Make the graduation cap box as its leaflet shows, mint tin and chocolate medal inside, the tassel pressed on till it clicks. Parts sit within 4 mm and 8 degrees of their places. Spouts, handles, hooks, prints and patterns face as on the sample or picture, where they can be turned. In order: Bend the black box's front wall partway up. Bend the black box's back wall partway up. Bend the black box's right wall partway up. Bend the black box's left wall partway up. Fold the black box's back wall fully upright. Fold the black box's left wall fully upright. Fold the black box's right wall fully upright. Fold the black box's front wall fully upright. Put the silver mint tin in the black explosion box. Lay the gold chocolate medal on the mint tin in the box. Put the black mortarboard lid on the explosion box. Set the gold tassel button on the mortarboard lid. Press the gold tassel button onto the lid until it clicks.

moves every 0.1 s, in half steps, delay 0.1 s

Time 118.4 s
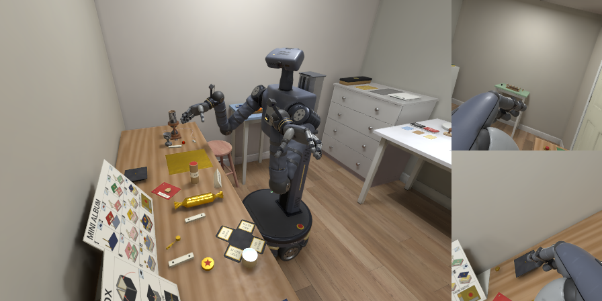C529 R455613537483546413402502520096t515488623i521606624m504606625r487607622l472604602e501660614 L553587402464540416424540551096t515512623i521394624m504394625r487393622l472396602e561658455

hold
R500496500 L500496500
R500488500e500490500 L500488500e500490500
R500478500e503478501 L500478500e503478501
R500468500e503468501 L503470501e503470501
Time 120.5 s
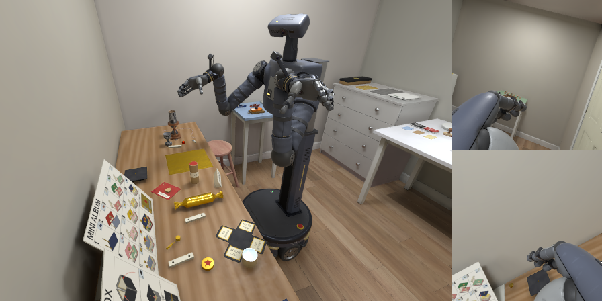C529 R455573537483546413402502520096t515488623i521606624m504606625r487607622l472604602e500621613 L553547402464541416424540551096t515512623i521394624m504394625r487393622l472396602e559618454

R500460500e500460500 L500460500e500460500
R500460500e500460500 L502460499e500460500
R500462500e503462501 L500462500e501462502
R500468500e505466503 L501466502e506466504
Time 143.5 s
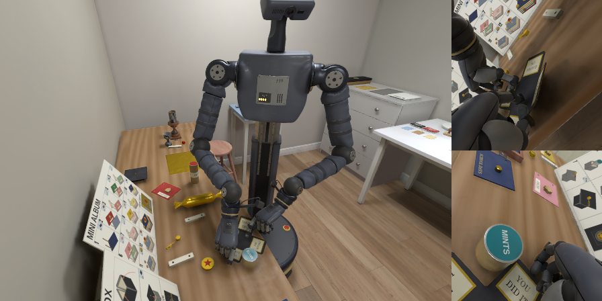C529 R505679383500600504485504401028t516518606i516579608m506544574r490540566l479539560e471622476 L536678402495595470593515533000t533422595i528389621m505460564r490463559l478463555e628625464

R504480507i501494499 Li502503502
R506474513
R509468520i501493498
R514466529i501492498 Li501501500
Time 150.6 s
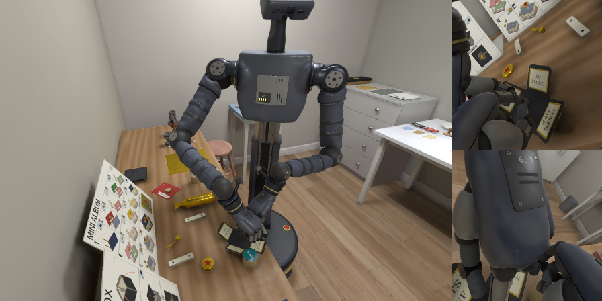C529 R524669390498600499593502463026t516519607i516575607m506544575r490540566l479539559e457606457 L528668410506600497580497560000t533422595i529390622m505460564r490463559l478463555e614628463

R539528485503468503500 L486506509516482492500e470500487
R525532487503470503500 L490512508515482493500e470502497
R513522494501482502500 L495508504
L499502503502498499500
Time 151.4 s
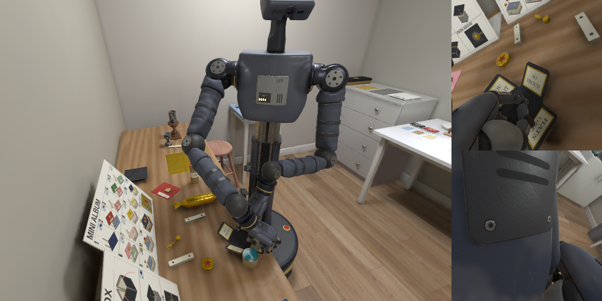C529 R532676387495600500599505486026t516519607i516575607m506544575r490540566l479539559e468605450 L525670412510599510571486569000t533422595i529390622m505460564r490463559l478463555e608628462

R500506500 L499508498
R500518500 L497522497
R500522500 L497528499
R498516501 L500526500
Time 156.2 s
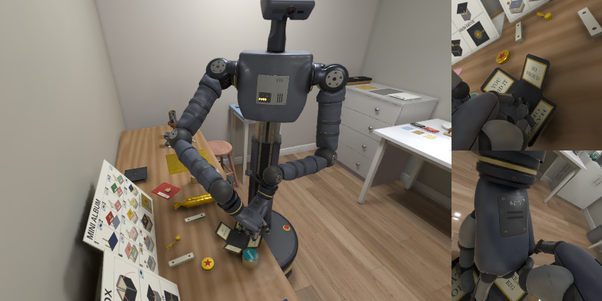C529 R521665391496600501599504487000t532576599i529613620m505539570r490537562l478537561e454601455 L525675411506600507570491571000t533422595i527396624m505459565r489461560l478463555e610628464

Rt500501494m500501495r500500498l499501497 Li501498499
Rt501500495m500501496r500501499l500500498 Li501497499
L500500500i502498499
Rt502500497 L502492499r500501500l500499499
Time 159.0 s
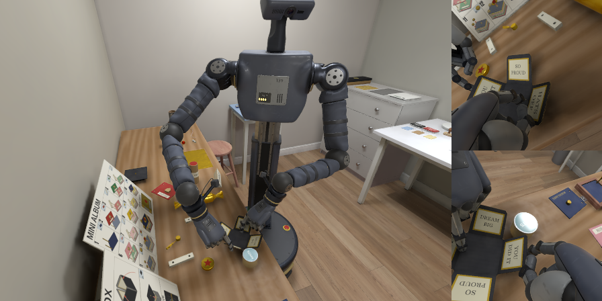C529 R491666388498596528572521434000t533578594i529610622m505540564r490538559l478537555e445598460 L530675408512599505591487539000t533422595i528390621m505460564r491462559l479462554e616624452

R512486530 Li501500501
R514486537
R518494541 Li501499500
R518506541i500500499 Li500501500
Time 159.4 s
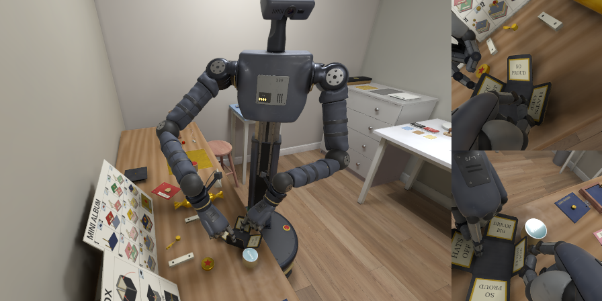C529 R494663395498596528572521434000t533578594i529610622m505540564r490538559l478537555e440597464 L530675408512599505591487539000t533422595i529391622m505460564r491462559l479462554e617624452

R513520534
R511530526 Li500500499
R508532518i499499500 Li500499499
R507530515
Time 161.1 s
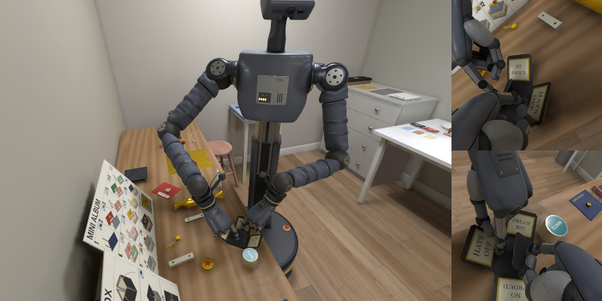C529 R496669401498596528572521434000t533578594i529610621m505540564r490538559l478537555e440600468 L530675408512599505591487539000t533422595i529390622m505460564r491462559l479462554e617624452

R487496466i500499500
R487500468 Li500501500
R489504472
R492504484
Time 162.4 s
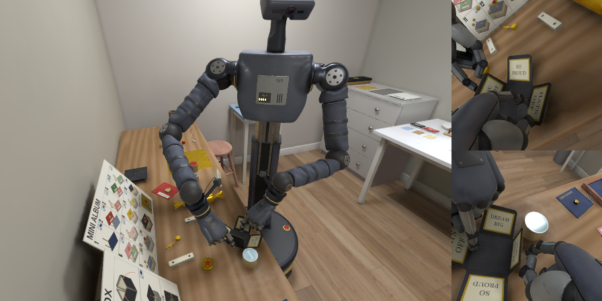C529 R492669392498596528572521434000t533578594i529610621m505540564r490538559l478537555e443599463 L531673408512599505591487539000t533422595i528391622m505460564r491462559l479462554e617624452

R499470496496492499500 L510456505499488498500
R497448497489484497500 L523444505500476500500
R493448523487476498500 L541456489498470501500
R490468552484470501500 L555478467498468501500
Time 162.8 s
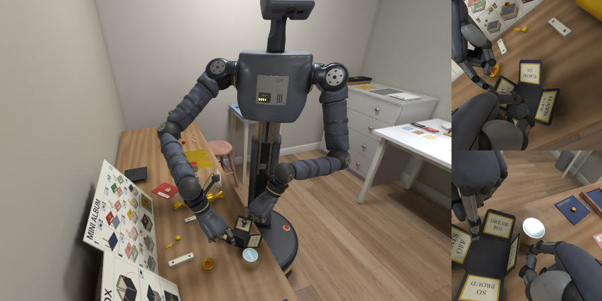C529 R492663391497597524576518438000t533578594i529610621m505540564r490538559l478537555e441597463 L533664409512599506587486547000t533422595i528390622m505460564r491462559l479462554e618624453

R487506557482468504500 L556504454500468500500
R487540549485470505500 L551520450502470499500
R489554531489476506500e492506521 L541526459502480499500
R492550513491480505500 L532524475502488499500
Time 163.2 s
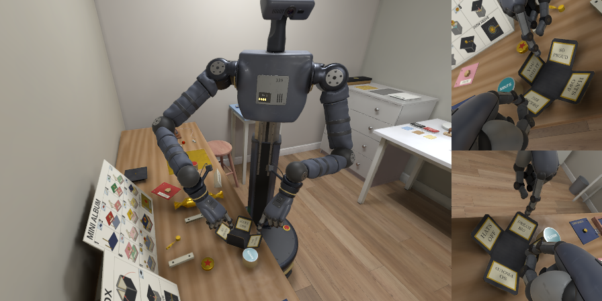C529 R489664403490599509589513457000t533578594i529610621m505540564r490538559l478537555e434596473 L546664399510599509572487568000t533422595i528390622m505460564r491462559l479462554e624623456

R497530503495490504500 L517514488
L506504498
R501500502
hold
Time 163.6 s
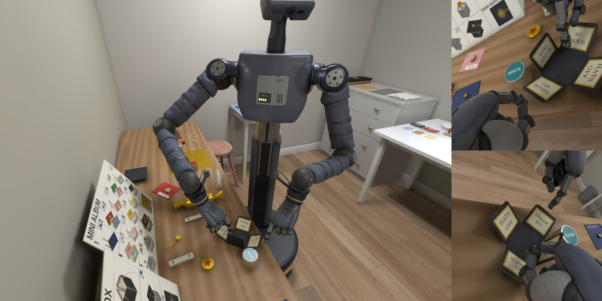C529 R488670403487599505592514463000t533578594i529610621m505540564r490538559l478537555e434597473 L549667397510599510569486571000t533422595i528390622m505460564r491462559l479462554e626623456

hold
hold
R500512500 L498512501
R500526500 L494522502
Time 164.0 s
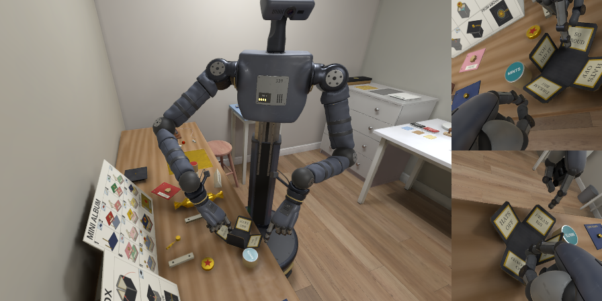C529 R488671403487599505592514463000t533578594i529610621m505540564r490538559l478537555e435597473 L549668397510599510569486571000t533422595i528390622m505460564r491462559l479462554e625623456

R502526499 L487520506
R500518500 L480510509
R500510500 L478492509
L480478509
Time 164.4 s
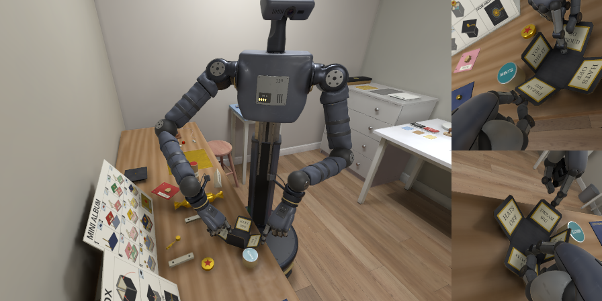C529 R488675403487599505592514463000t533578594i529610621m505540564r490538559l478537555e436599473 L545670399510599510569486571000t533422595i528390622m505460564r491462559l479462554e622624457

L478474509
L473476509
L466480513
L461484517
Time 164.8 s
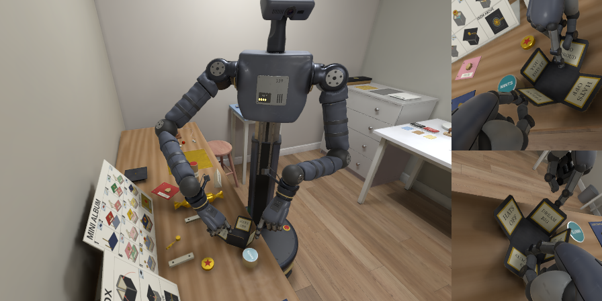C529 R488675403488599505592513463000t533578594i529610621m505540564r490538559l478537555e436599473 L539664401510599510569486571000t533422595i528390622m505460564r491462559l479462554e618625456

Ri500499501 L458494518
L457504516e475500489
L465518514e490494482
L475530508e493498492
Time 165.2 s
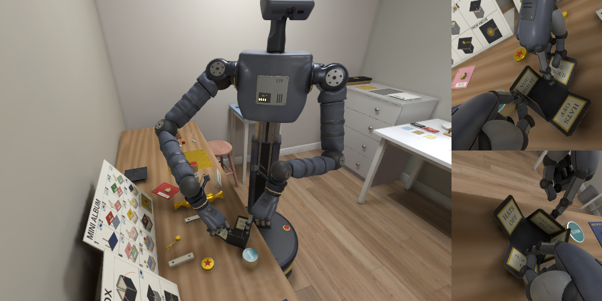C529 R488675403488599505592513463000t533578594i529610622m505540564r490538559l478537555e436599473 L531664404510599510569486571000t533422595i528390622m505460564r491462559l479462554e613626455

Ri500500499 L484532508i501500499e491502503
L487528506
L491526505
Ri499499501 L496522501
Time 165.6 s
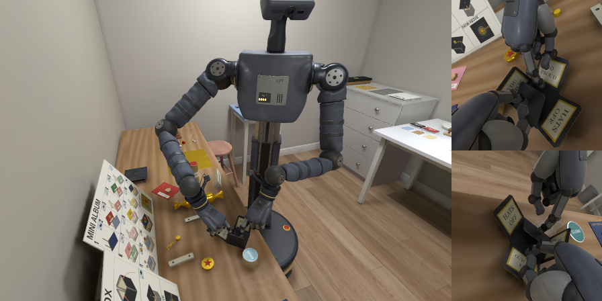C529 R488675403488599505592513463000t533578594i529611621m505540564r490538559l478537555e436599473 L527672406510599510569486571000t533422595i529390621m505460564r491462559l479462554e611626455

R501502502i499498501 L500514500
hold
Li500500501
Ri500499501
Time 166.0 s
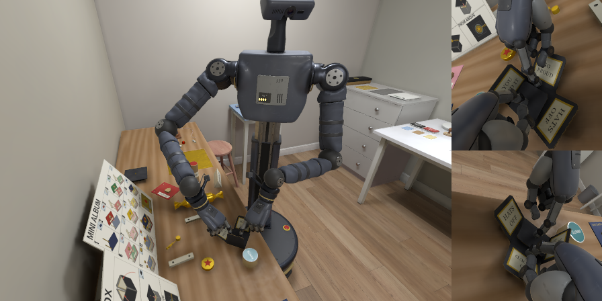C529 R488675403488599505592513463000t533578594i528610621m505540564r490538559l478537555e436599473 L527673406510599510569486571000t533422595i529390621m505460564r491462559l479462554e611626455

Li500501501
L502500499
L505490496i499501500
Ri501499500 L511480494
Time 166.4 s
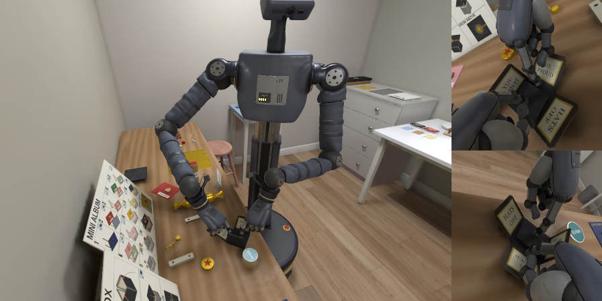C529 R488675403488599505592513463000t533578594i528610622m505540564r490538559l478537555e436599473 L527673406510599510569486571000t533422595i529390622m505460564r491462559l479462554e611626455

L518478492
L526482489i500499500
L530488488
L531496486
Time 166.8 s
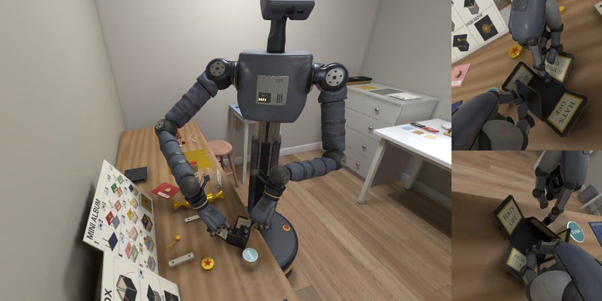C529 R488675403488599505592513462000t533578594i529610621m505540564r490538559l478537555e436599473 L532669404510599510569486571000t533422595i528390621m505460564r491462559l479462554e614625454

L531502486
L528504489
L517504494
L506502498
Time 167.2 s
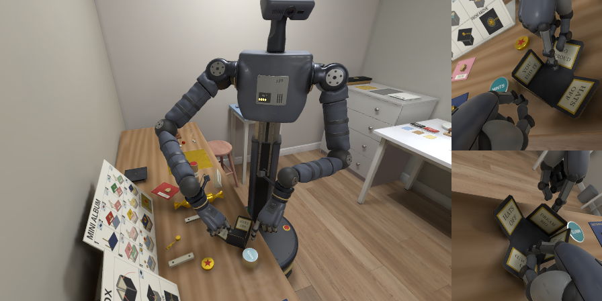C529 R488675403488599505592513462000t533578594i529610621m505540564r490538559l478537555e436599473 L539669401510599510569486571000t533422595i529390622m505460564r491462559l479462554e620624454

hold
Ri500498501
hold
R501496502
R501488502
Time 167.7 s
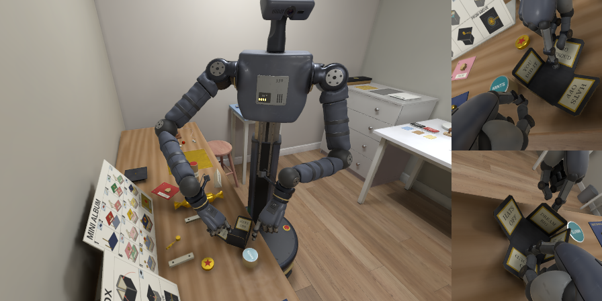C529 R488675403488599505592513462000t533578594i529610621m505540564r490538559l478537555e436599473 L539669401510599510569486571000t533422595i529390622m505460564r491462559l479462554e620624454

R500478500i500499500
R496472501500502500500i500501499 L500498500498500501500
R486462515500514500500 L501490502492500507500
R474458530498528501500 L501488504488502515500
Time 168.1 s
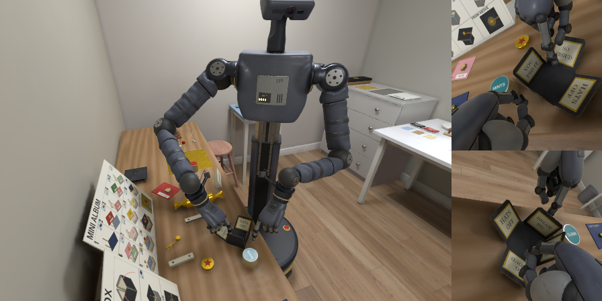C529 R487670404488599506591514461000t533578594i529609622m505540564r490538559l478537555e433596476 L539669401509599509570488571000t533422595i529390622m505460564r491462559l479462554e621624455

R457470542498536501500i500501500 L499502504485502518500
R441488545500538500500 L497522505481500519500
R448504540502534499500 L497536505480498517500
R466514530502528499500 L497538505484498516500
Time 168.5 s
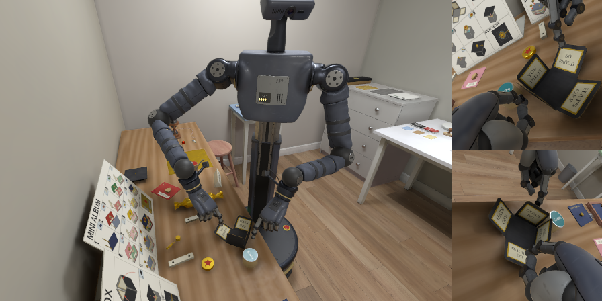C529 R479664412489599507579514440000t533578594i529610621m505540564r490538559l478537555e426591486 L538670401497600498571503571000t533422595i529390622m505460564r491462559l479462554e625625461

R484512516502516499500 L499526503490500509500
R497504505
hold
hold
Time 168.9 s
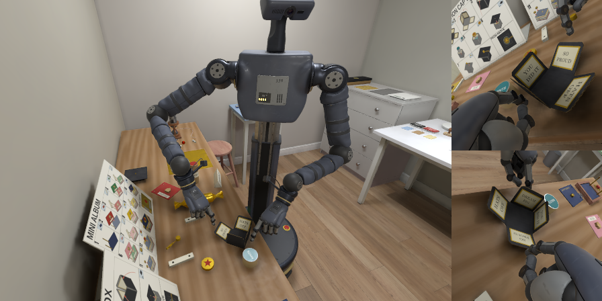C529 R474666416491599510570514430000t533578594i529610621m505540564r490538559l478537555e423589492 L537675402490599490570514570000t533422595i529390622m505460564r491462559l479462554e627626466

R503514501 L494510506
R505524503500502500500 L489520510
R512520498 L490520508
R521508493501500502500 L494512502
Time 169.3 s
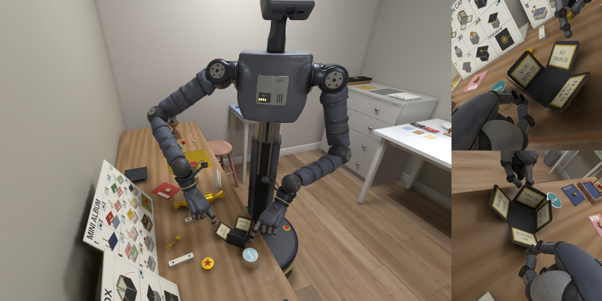C529 R475669416491599510570514430000t533578594i529610621m505540564r490538559l478537555e425592491 L536678403490599490570514570000t533422595i529390622m505460564r491462559l479462554e625626467

R526486489505498515500 L498508501
R528464489511500528500
R534456487515500533500
R536456482514500535500 Li501500500
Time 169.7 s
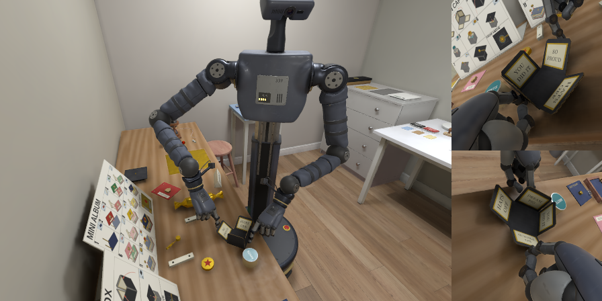C529 R480665414477596515567527431000t533578594i529609622m505540564r490538559l478537555e429595483 L535679403490599490570514570000t533422595i528390621m505460564r491462559l479462554e624626468

R544462479514500535500
R549470477513500532500i500502499 Li501501500
R546492481507500515500
R541516484498500494500 Li501501500
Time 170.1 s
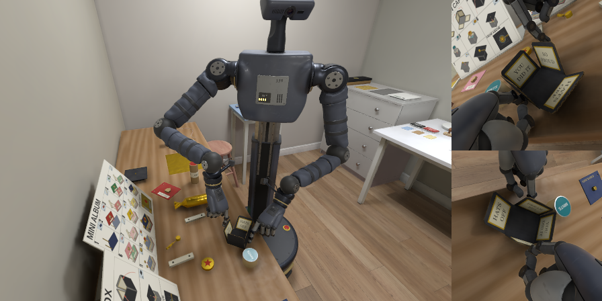C529 R489657410456586524559548435000t533578594i529610621m505540564r490538559l478537555e439599468 L535679403490599490569514570000t533422595i529390621m505460564r491462559l479462554e625626468

R528532489491500480500
R516538492488500470500
R508542497487500466500i500499500e480506542
R502544499485500467500 L500500500i501502500
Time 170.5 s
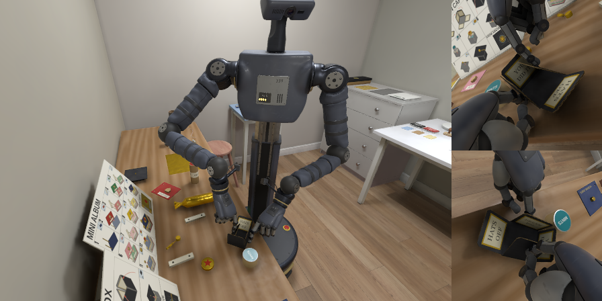C529 R495664408468593519564537432000t533578594i529611621m505540564r490538559l478537555e440601471 L535679403490599490570514570000t533422595i529390621m505460564r491462559l479462554e625626468

R498540501486500471500
R498534501491500478500i501499501
R498520501494500487500 Li500501501
hold
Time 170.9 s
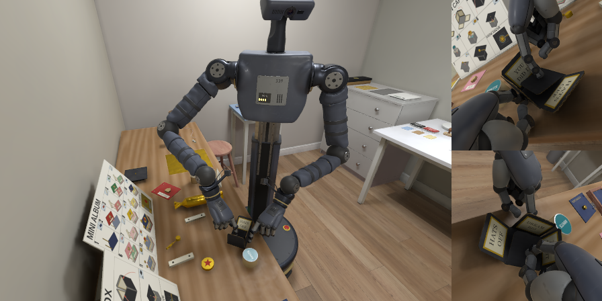C529 R496673408488599511570516430000t533578594i529610621m505540564r490538559l478537555e437602479 L535679403490599490569514571000t533422595i529390621m505460564r491462559l479462554e625627468

Ri500501500
R500500500i500501500
hold
Ri500501499
